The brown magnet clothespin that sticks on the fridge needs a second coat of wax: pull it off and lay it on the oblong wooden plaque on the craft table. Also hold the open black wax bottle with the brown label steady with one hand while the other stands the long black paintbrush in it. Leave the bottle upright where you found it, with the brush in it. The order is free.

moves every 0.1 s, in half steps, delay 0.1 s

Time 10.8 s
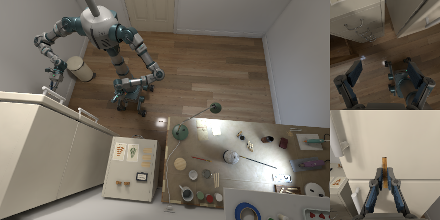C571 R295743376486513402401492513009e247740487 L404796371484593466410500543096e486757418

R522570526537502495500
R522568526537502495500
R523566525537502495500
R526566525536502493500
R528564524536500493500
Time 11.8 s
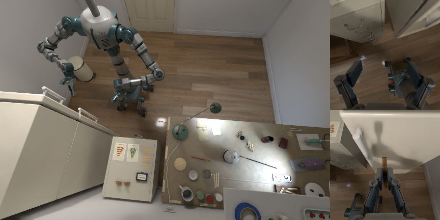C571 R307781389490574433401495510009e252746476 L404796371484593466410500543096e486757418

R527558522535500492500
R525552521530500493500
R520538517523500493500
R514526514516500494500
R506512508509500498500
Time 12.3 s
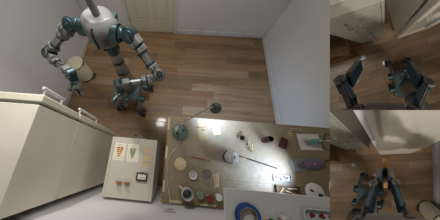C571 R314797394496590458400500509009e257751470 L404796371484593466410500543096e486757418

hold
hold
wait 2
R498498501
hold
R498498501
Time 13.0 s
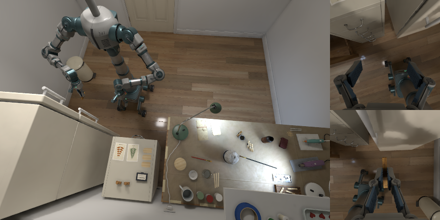C571 R315799395497592461400500509009e257751469 L404796371484593466410500543096e486757418

hold
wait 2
B500502500
B499504500
B497508499
B495512499
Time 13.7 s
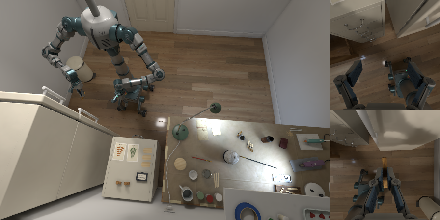C571 R315799395497592461400500509009e258751469 L405796371484593466410500543096e487757418

B493516499
B491519499
B490523498
B489527498
B487531498
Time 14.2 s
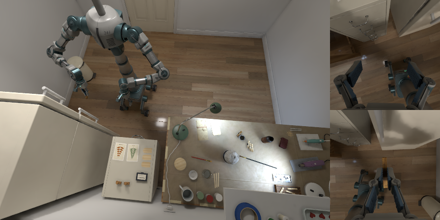C571 R326799397497592461400500509009e268752471 L415796373484593466410500543096e497757419

B486534498
B485538497
B483541497
B481544497
B480547497
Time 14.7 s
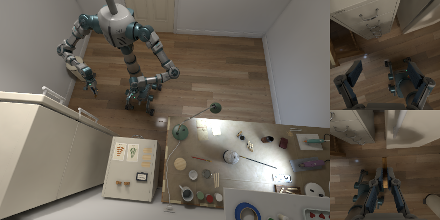C571 R347799401496592461401500510009e289752475 L436796375484593466410500544096e517757421

B479551497
B478553496
B477555496
B476558496
B475561496
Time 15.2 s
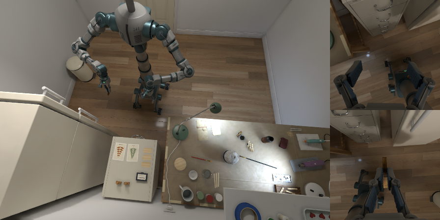C571 R380799406496592461401500512009e325752482 L468796379483593466411500546096e553757424

B475562496
B474563496
B473564496
B472566495
B472568495
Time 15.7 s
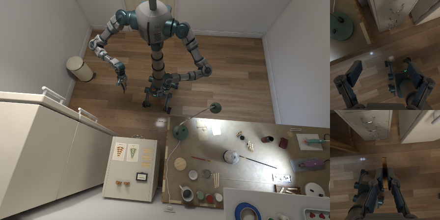C571 R412799411495592461401500513009e354752487 L501796383482593466412500547096e581757426

B472569495
B471570496
B471571495
B471570495
B471569495
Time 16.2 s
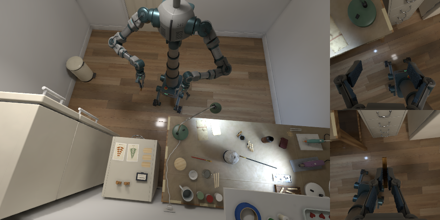C571 R451799416494592461401500515009e395752493 L539796386482593467413500549096e621757428

B471569496
B472569495
B472568495
B472567496
B472566496
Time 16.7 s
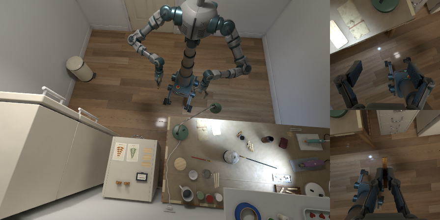C571 R490799420494592462401500517009e435751499 L578796389481593467413500550096e659757429

B473565495
B474563495
B475562496
B476559496
B476557496
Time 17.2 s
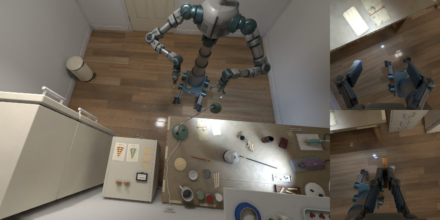C571 R527799423493592462402500518009e473751503 L614796391480593467414500551096e696757430

B477555496
B479552497
B480549497
B480546497
B482544497
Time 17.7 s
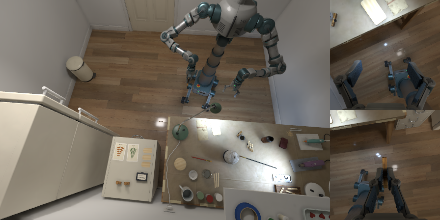C571 R557799426492592462402500520009e504751506 L643796392480593468415500553096e727757430

B484540497
B485537497
B486533498
B487530498
B489526498
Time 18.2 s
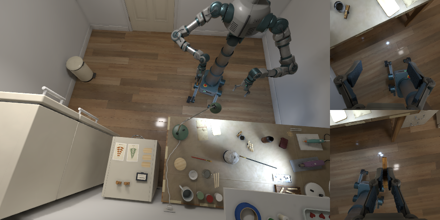C571 R578799427492592462402500521009e527751508 L664796392480593468415500553096e749757429

B491522499
B493518499
B494514499
B496510499
B497506500
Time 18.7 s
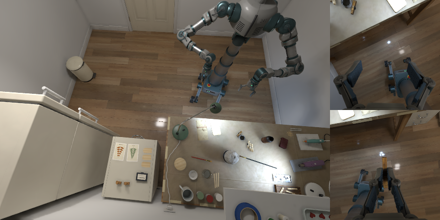C571 R589799428492592462402500521009e540751509 L675796393479593468416500554096e760757429

hold
B501504499
B505509498
B508516497
B511522496
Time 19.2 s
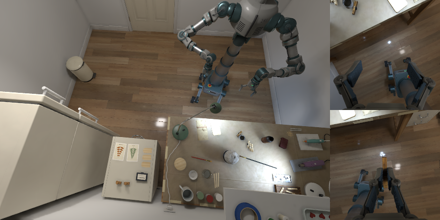C571 R590799426492592462402501522009e544751507 L676796391480593468416501554096e765757426

B514529494
B517535493
B520540492
B523544491
B525548491
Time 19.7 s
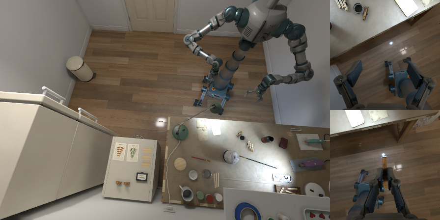C571 R604798411491592462403500524009e559752493 L689796374479592468418500557096e778757407

B527552490
B528555489
B530558488
B531561488
B533563488
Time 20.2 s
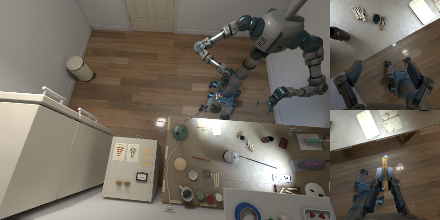C571 R620799391489592462404500528009e576752477 L703796350478593469420500560096e791757383

B533565487
B533564487
B533564488
B532562488
B531561488
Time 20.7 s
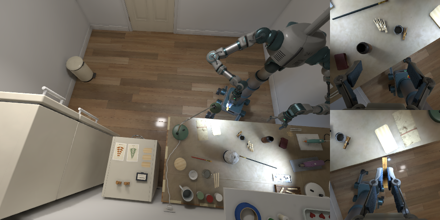C571 R640799363487592463405500532009e599751452 L721796318476593471423500563096e810757348

B530559488
B528556489
B527553490
B525549491
B523544491
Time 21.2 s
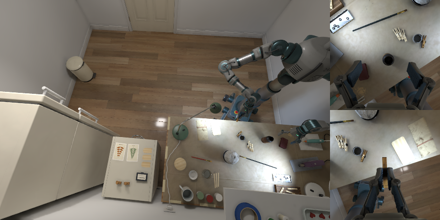C571 R656799338486592464407500536009e620751428 L736796290475593472425500567096e826757315

B520539492
B517533493
B514528495
B511522496
B507516497
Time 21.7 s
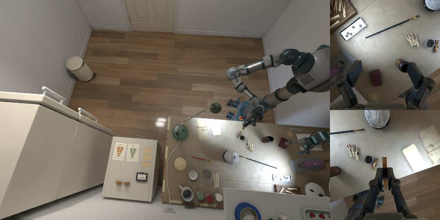C571 R666799322485592464408500539009e634751411 L744796271474593473427500569096e836757291

B504509498
hold
hold
R490502506498502501500 L491504502501490502460
R484508506497504503500 L490512498505480503460
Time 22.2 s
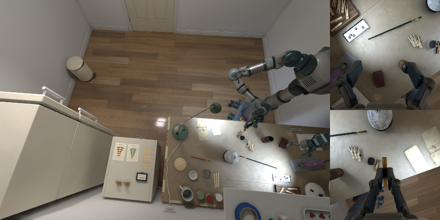C571 R666799321484592464408500540009e635751410 L744797270474593472426499567095e836758289

R481514506495506504500 L491520492508472504460
R480516507495506504500 L489524491508466504460
R475518508495506504500 L487524490510464505477
R469520510497508505500 L485524492508466506500
R468522512497508505500 L486524493508466506500
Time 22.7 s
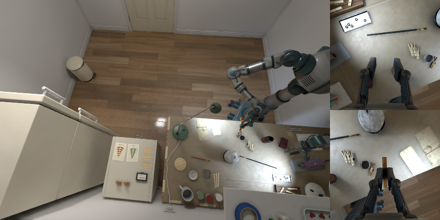C571 R659804322479590462411498545009e635752414 L740803267479594473409491541040e830764292

R465522511495508504500 L486524493508464504500
R465522511495508504500 L485522492508464504500
R467524510497508503500 L485522492510466505500
R468522512498508501500 L486524493510466505500
R467522510500508500500 L488524492510466505500
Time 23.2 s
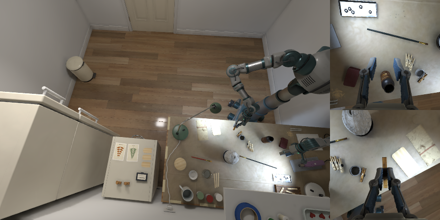C571 R651811324474588461414497551009e635752418 L737810264483595475402485512040e824769294

R469522510500506500500 L489522491510466505500
R468522512500506500500 L490522488511466507500
R468522512502506499500 L490522488511466507500
R468522509502506496500 L490520488514466507500
R467522510502506496500 L492520488514468507500
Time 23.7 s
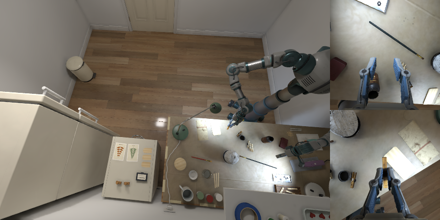C571 R641818327473589464418498556009e635751421 L733817261485597480404481478040e816773298

R468522512503504497500 L496520485514468507500
R469522510505504496500 L496520485515468506500
R469522510505504496500 L496520485516468507500
R471522509503504495500 L496520483515470508500
R471524509503504495500 L497520481515470508500
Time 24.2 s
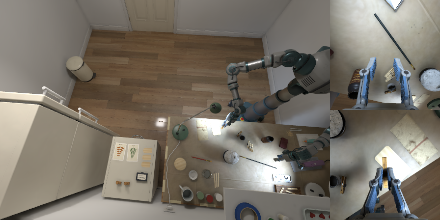C571 R631826329475592468420500560009e635751422 L731824256483598492419481445040e809776300

R474526509505504496500 L497518481518470509500
R478528508503504497500 L499516480518470509500
R481530508503504497500 L499516480518470509500
R487530506 L500518482518470509500
R490530503502502499500 L500518482518470509500
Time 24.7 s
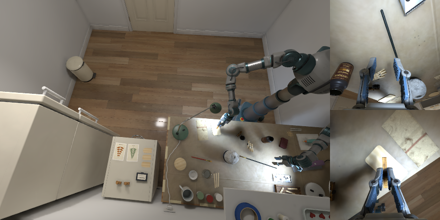C571 R625834331478593472422500563009e636752421 L730829251477597502437487423040e805776300

R493528504 L500518482518470509500
R495526504 L499522480518470509500
R500524503 L499528480518470509500
R501520502 L500548484514476507500
R501516502 L502566490510484505500
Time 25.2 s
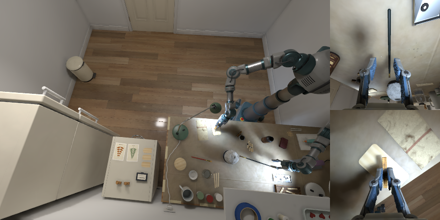C571 R623843331478594472423500563009e638756418 L729839245467594511464498407040e797775299

R503512500 L502558496
R503508500 L503542500500498500500
L503520503
L504504502
R501496502
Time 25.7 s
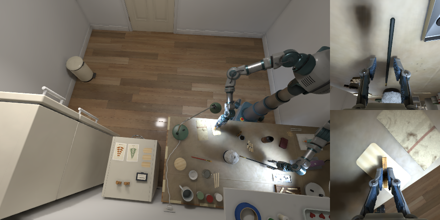C571 R623845331478594472422500563009e639757417 L729849244466593512467500406040e793773299

hold
hold
R503500500
R504504499502502499500
R504506499
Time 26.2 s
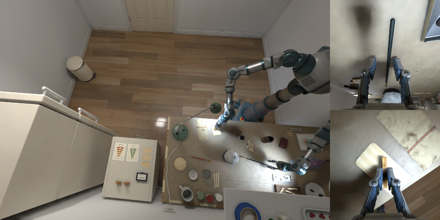C571 R623846331478594472423500563009e639757417 L729849244466593512467500406040e793774299

R502506499
R502506499
R503506500
R503504500
R503506500
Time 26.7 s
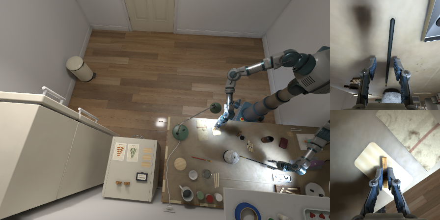C571 R623849331478594473423501564009e640758416 L729849244466593512467500406040e793774299

R504506502
R503496500
hold
hold
hold
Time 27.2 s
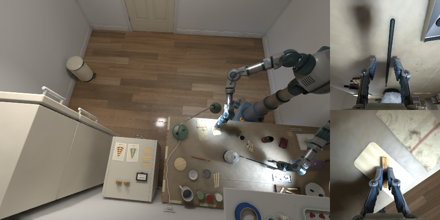C571 R623849331478594473423500564009e640759415 L729849244466593512467500406040e793774299

hold
hold
R503496500500500500522
hold
hold
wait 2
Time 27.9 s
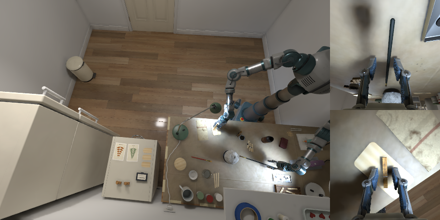C571 R623849331478594473423501564032e640759415 L729849244466593512467500406040e793774299

hold
hold
hold
R504496502
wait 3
R507466505
R518436509498498501540
R542426506493492504540
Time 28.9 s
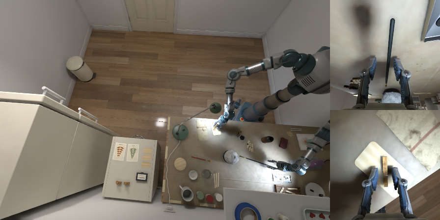C571 R624845331478594473423500564032e638756418 L729849244466593512467500406040e793774299

R568434500487486506540
R590458492481482508540
R605484485475478508528
R612496481474474509500
R614498480474474509500
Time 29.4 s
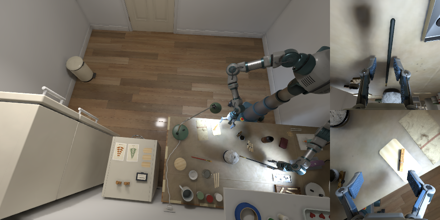C571 R645834330478586455414505551096e640757426 L729849244466593512467500406040e793773299

R614498482475474508500
R611498485474474506500
R611498485474474506500
R611498485475474508500
R611498485475474508500
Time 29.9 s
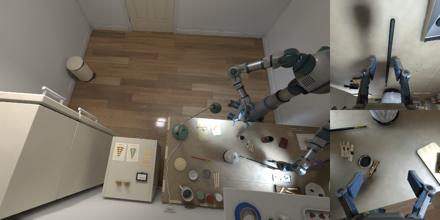C571 R672834325485573433405508530096e647766429 L729849244466593512467500406040e793773299

R612498487475472505500
R610500488475472505500
R610500488475472505500
R610500488478472505500e557540502
R609500489478472505500e557536499
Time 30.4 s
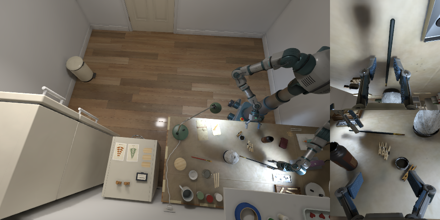C571 R701834321500555417400506503096e660777430 L729849244466593512467500406040e793773299

R604498490478472505500e556532498
R596498492480474504500e551528496
R571500495486480502500
R550500497490486501500
R526498499
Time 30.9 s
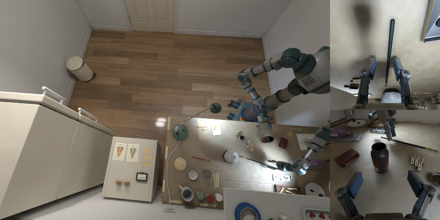C571 R727834319519540410402500480096e674785429 L729849244466593512467500406040e793773299

hold
hold
hold
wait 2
R498498501
hold
